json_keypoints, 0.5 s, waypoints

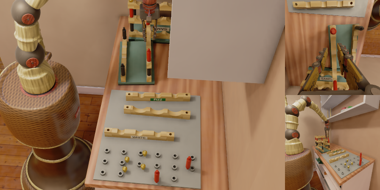R 516 320 289, 1 1 -100, -98 -21 -1, 28. Base. Camera 780 -1079 1484, -14 64 -76, 98 21 -1
{"arm": {"points": [515.2, 318.3, 408.6, 539.6, 324.9, 288.8, 492.3, 314.6, 288.4]}, "base": [0.0, 0.0, 0.000]}

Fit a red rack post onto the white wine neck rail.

{"arm": {"points": [564.7, 123.1, 385.9, 589.2, 128.8, 266.1, 541.8, 118.4, 265.7]}}
